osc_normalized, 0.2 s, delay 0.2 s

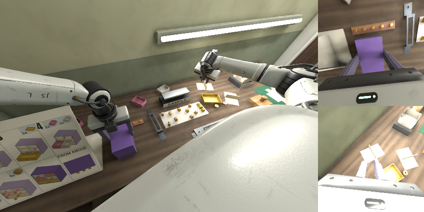R 471 -642 104, 24 -55 -80, -95 -30 -8, 24. L 406 -14 92, 0 0 -100, -21 -98 0, 87. Base. Camera 133 -42 553, 54 -36 -76, -55 -84 0

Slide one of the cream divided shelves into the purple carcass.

[0.000, 0.000, 0.000, 0.000, 0.000, 0.000, 0.63, 0.000, 0.000, 0.000, 0.000, 0.000, 0.000, -0.96, 0.000, 0.000, 0.000]
